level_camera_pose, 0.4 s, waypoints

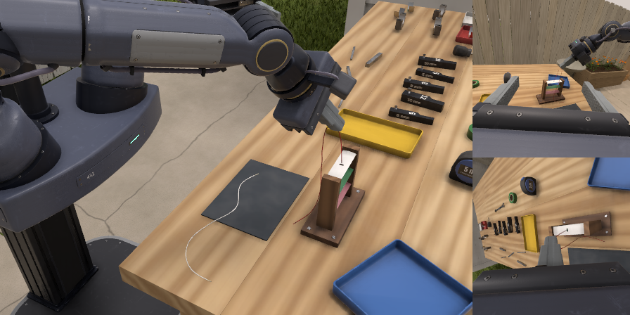R 150 380 603, 56 75 34, -43 62 -66, 0. L 26 311 880, 59 7 -81, -80 -6 -59, 110. Camera 1392, -1 60 80, 100 2 0
R538595401556575534457562434000 L507578470559507419420494441110

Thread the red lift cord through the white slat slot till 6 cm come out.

R537595400
